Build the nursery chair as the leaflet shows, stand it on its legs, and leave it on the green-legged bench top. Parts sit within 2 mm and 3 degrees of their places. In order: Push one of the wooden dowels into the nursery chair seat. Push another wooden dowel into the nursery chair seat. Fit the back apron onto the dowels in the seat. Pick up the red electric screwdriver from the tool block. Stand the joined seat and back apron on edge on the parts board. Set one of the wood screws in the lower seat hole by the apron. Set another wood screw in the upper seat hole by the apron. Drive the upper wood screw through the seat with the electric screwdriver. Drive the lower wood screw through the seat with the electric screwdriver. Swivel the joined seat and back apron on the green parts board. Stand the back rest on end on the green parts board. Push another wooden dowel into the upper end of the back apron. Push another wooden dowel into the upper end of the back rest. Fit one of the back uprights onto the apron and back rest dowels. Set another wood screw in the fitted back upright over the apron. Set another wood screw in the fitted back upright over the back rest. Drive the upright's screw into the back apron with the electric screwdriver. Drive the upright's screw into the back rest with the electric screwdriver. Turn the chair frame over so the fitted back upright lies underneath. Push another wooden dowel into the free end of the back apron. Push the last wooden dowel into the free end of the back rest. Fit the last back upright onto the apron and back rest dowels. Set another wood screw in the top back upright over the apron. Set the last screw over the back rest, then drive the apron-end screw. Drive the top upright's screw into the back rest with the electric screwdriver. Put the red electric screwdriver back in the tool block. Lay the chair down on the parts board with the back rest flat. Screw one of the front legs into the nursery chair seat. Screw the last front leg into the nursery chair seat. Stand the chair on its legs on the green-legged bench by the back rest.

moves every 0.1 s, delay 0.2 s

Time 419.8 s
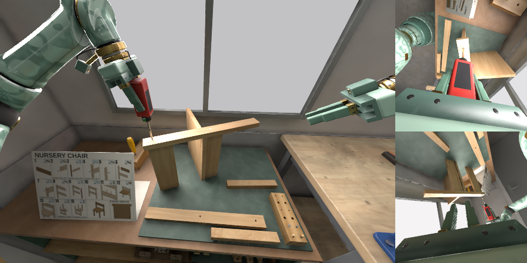C536 R574548329429564530454490412020e626548251 L459544344529596501504497600042e394530306 E516537

hold
hold
L500514501
hold
hold
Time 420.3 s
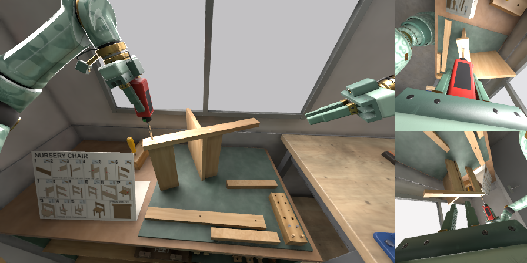C536 R574548329429564530454490412020e626548251 L459544344529596501504497600042e394530306 E516537

hold
hold
hold
L501515501
hold
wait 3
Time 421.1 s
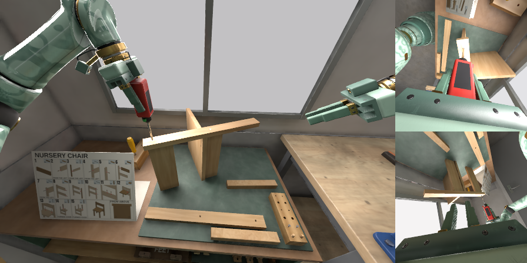C536 R574548329429564530454490412020e626548251 L459545344529596502503497600042e394530306 E516537

L500506501
L500497501
L500488500
L500482499
L500484498
L500491498
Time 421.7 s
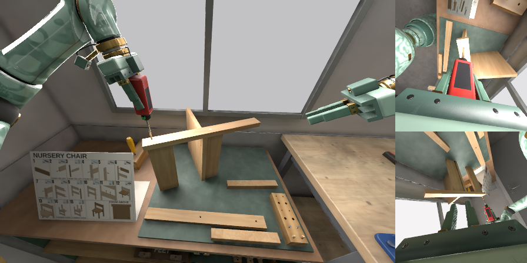C536 R574548328429564529454489412020e626548250 L459542343528596499506500600042e395528306 E516537

L500497500
hold
hold
hold
hold
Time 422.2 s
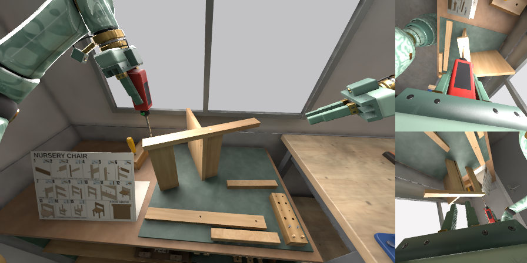C536 R574548328429564529454490412020e626548250 L459539343528596499506499600042e396526306 E516537

hold
L500487499
L500476499
L500480499
L500492499
hold
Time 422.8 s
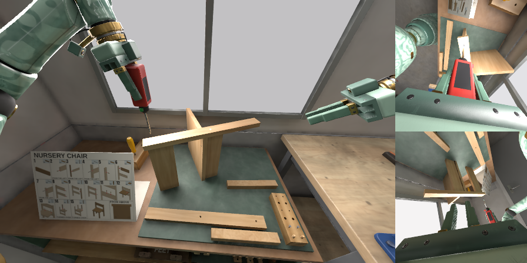C536 R574548328429564530454490412020e627548250 L459534343529596499506499600042e398523306 E516537

hold
hold
hold
B500499506
B499498515
